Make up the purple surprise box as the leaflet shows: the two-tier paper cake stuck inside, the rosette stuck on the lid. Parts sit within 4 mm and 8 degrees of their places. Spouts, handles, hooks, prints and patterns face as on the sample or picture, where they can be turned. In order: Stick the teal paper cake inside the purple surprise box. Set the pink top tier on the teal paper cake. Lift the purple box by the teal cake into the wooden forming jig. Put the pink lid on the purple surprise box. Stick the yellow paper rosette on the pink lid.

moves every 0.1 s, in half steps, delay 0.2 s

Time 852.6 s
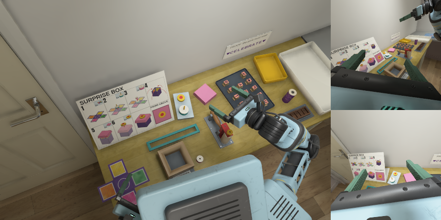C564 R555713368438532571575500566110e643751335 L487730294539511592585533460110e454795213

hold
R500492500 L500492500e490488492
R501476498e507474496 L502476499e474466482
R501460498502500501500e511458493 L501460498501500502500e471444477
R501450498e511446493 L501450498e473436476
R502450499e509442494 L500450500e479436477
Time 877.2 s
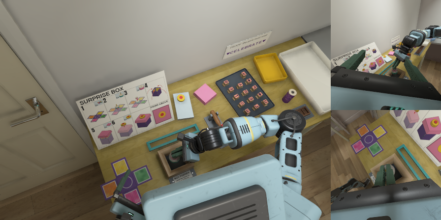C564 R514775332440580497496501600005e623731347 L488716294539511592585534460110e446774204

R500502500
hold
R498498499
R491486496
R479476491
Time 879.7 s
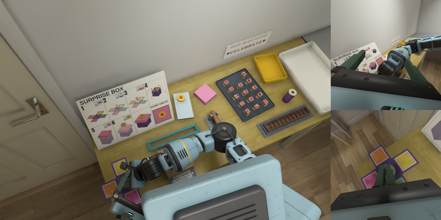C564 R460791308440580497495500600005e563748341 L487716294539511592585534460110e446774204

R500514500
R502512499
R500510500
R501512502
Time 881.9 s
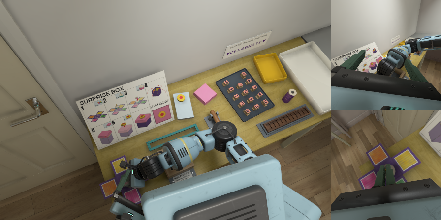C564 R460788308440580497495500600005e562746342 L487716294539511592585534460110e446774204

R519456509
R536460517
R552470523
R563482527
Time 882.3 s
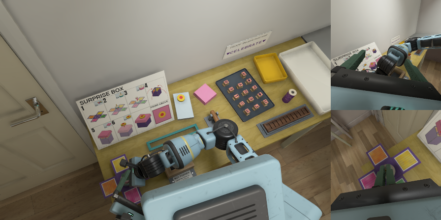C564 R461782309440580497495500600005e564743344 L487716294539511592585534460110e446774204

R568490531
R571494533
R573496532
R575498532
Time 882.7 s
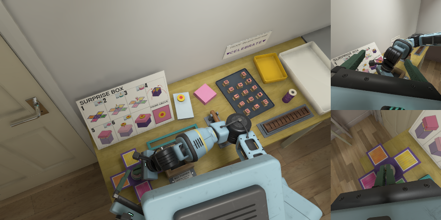C564 R474777315440580497495500600005e577740349 L487716294539511592585534460110e446774204

R573498532498502501500
R573496534
R573496534
R573498532
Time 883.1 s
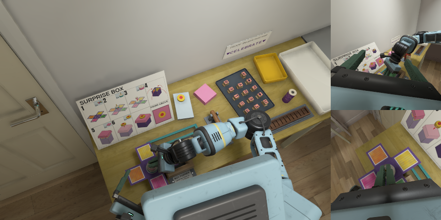C564 R491776322440580497495500600005e595738351 L487716294539511592585534460110e446774204

R573500532
R570502531
R554508525
R535516515
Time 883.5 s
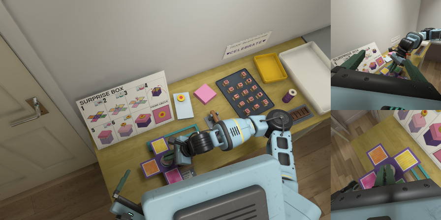C564 R507776329440580497496500600005e615734349 L487716294539511592585534460110e446774204

R517512508
hold
hold
R500510500
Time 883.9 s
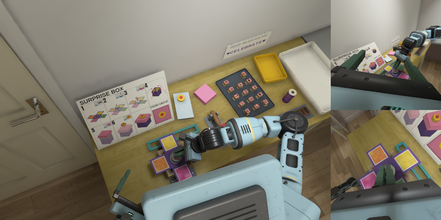C564 R516778333440580497495500600005e625731346 L487716294539511592585534460110e446774204

R500518500
R500520500
R500518500
R502522499
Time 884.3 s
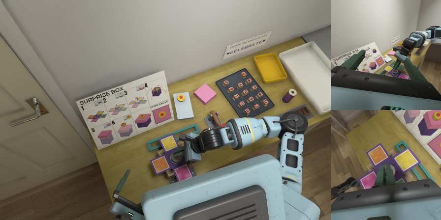C564 R516780333440580497495500600005e624732346 L487716294539511592585534460110e446774204

R502528499
R502532499
R500532500
R500534500 L500500500
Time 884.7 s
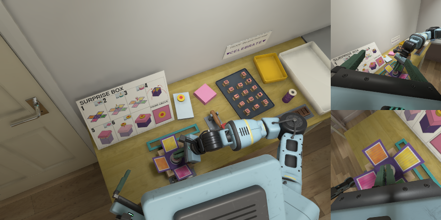C564 R516784333439580497495500600005e625734346 L487716294539511592585534460110e446774204

R502534499
R502528499
R500520500
R500514500
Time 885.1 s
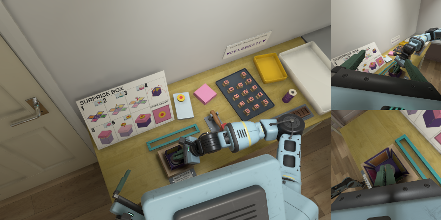C564 R516790333440580497496500600005e624736346 L487716294539511592585534460110e446774204

R500510500
R502510499
hold
hold
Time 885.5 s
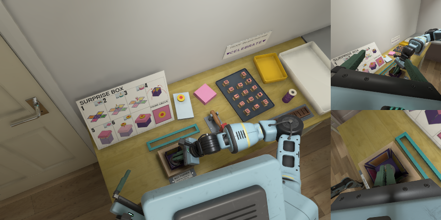C564 R515793333439579497495500600005e624737346 L488716294539511592585534460110e446774204

R500504500
R500500500499500498510
R500498500499500498509
hold
hold
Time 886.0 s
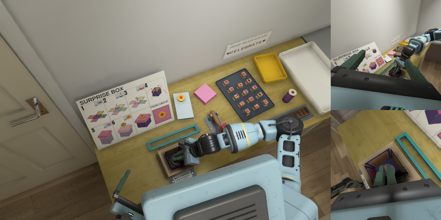C564 R516793333440580497495500600014e624737345 L487716294539511592585534460110e446774204

hold
hold
R501478502
R503456505500502500506
R510440522500506500500
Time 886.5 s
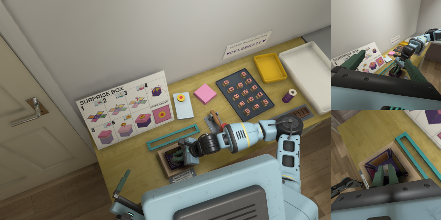C564 R516792333440580497495501600014e624737346 L487716294539511592585534460110e446774204

R520440544500512500514
R532462572499520498500
R541492592499526498512
R545510600499528498500
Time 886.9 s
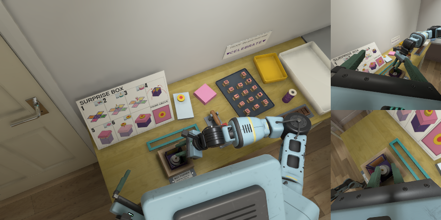C564 R519780340440580501502500600030e627732345 L487716294539511592585534460110e446774204

R546516602499528498511
R546518602500528500500
R548520601500528500511e516486491
R548518603499530498500
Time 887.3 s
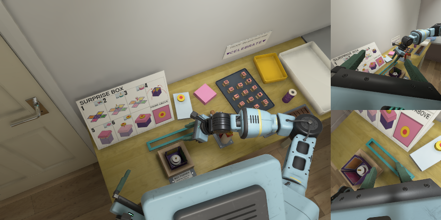C564 R529782361442581513523501597053e635728342 L487716294539511592585534460110e446774204

R548516603499530498512
R550520601499528498500
R548518603501528498511
R548518601501528498500
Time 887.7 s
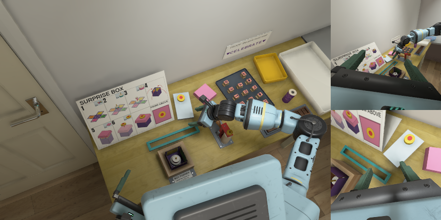C564 R539786384447581524544502590076e637726341 L487716294539511592585534460110e447774204

R547518599501530498512
R547518599499530498500
R547518599499528498507
R542516586501524498500
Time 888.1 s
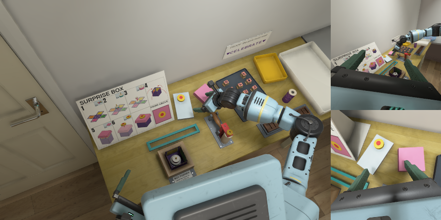C564 R550790406455582535562501578099e635728342 L487716294539511592585534460110e447774204

R533512568501520498500e475504513
R519506538
R506500513500504500500
hold
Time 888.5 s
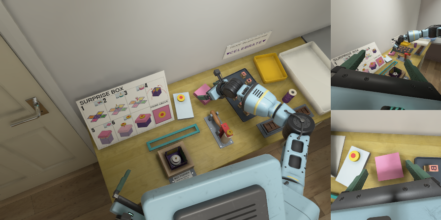C564 R558793423462583541574500567106e630730344 L487716294539511592585534460110e446774204

hold
R495512503500500500497
R491524506
R491528506501500502497e482492509
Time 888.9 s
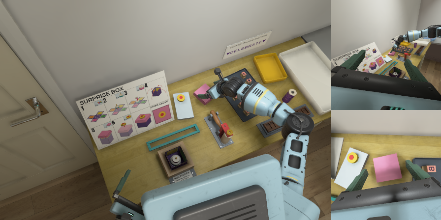C564 R558793423462583542575501566106e629730345 L487716294539511592585534460110e446774204

R493526504501500502497e480472511
R495524505502500499500e475470515
R501526502502500499497e484480509
R501524502e489498505
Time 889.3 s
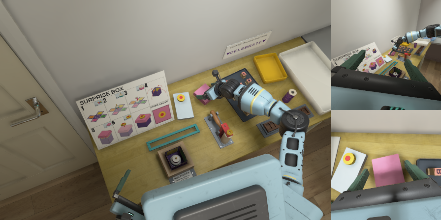C564 R556799425462582542575501566100e625728347 L487716294539511592585534460110e447774204

R502516499500500500497
hold
hold
hold
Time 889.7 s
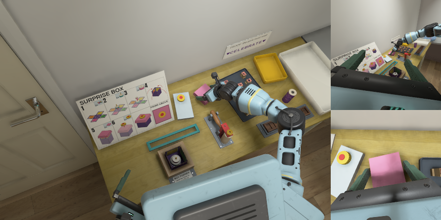C564 R556804425462582542575501566094e622727348 L487716294539511592585534460110e446774204

hold
hold
R502502501
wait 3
R498500501499500498497
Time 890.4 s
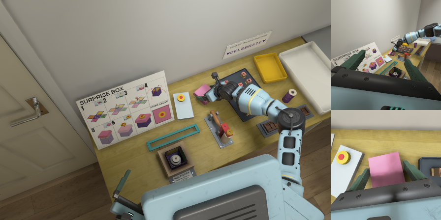C564 R557804425462582542575501566094e622727348 L487716294539511592585534460110e446774204

hold
R500500500500500500497
hold
R500500500500500500497
hold
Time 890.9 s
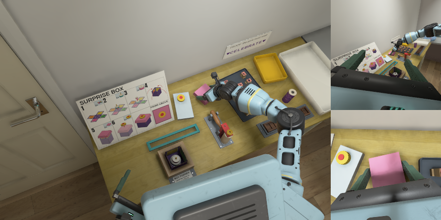C564 R556804425462583542575500566088e622727348 L487716294539511592585534460110e446774204

R500500500500500500497
hold
R500500500500500500497
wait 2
R500478500
R500456500
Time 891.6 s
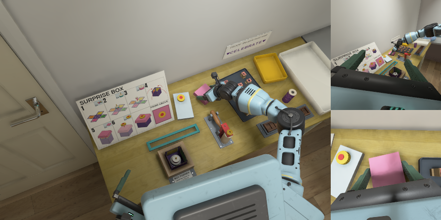C564 R557804425462583542575500566086e622727348 L487716294539511592585534460110e446774204

R499436496
R491426484
R482430463498504501500
R472444441498508501500
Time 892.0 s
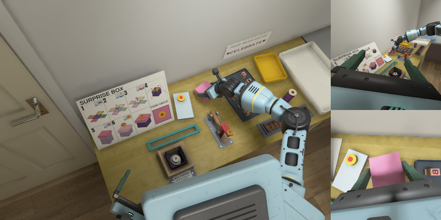C564 R556793424462582542575500566086e625724347 L487716294539511592585534460110e446774204

R465462422500508500500
R459480409500508500500e520486490
R456490404500510500500
R456492404498512501500
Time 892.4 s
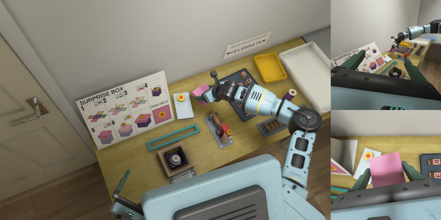C564 R549782408465583544578500562086e632720344 L487716294539511592585534460110e446774204

R457494402498510501500
R457492402498510501500
R456492404500510500500
R456494404500510500500
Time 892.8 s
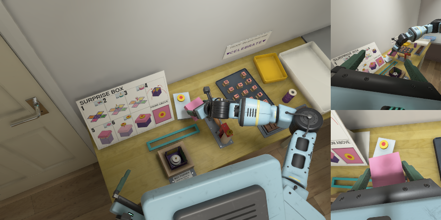C564 R541781389468583546583500556086e631719345 L487716294539511592585534460110e446774204

R456494404498510501500e449498520
R458492404498510501500e442494522
R458490404500510500500e431496522
R458492404500510500500e416502520
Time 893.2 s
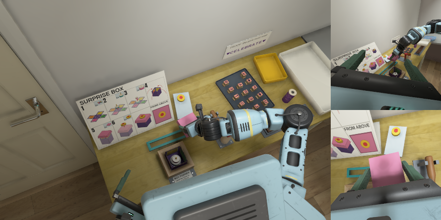C564 R531779368471582549587501550086e623720348 L487716294539511592585534460110e446774204

R456496406500510500500e408502519
R460500411498510499500e404504513
R472508433498508499500e423508506
R483514459500504500500
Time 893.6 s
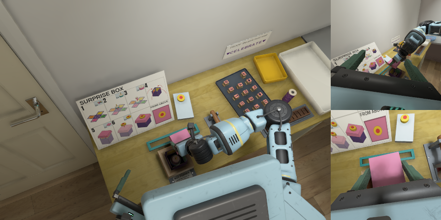C564 R522778347475582551590501543086e606719353 L487716294539511592585534460110e446774204

R493512483
hold
R500500500
hold
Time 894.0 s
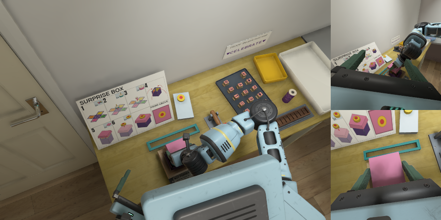C564 R518779340477582552592500540086e594721353 L487716294539511592585534460110e446774204

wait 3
R498500501
hold
R499500498
hold
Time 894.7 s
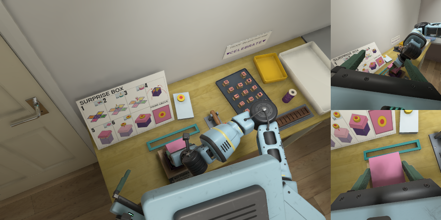C564 R518779340477583551591500540086e594721354 L487716294539511592585534460110e446774204

hold
R497504488
R492510477
R491514475
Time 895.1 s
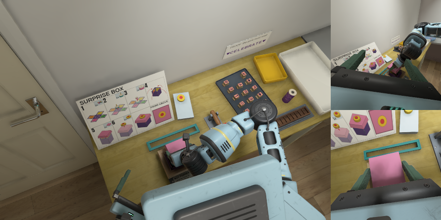C564 R518779339477583551592501540086e594721353 L487716294539511592585534460110e446774204

R494518479
R497520488
R499520496
R500522500
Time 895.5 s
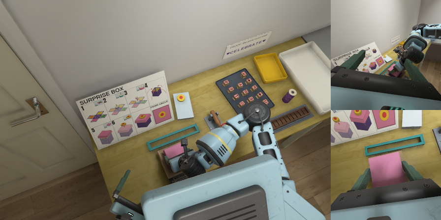C564 R517783334477583551591501541086e589724353 L487716294539511592585534460110e446774204

R500524500
R500520500
R500514500
hold
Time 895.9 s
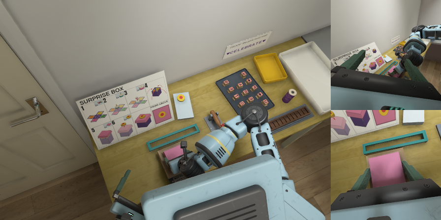C564 R517788334477583551592500540087e588726353 L487716294539511592585534460110e446774204

R500506500
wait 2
R501502502
R501498502500500500514
hold
R500498500
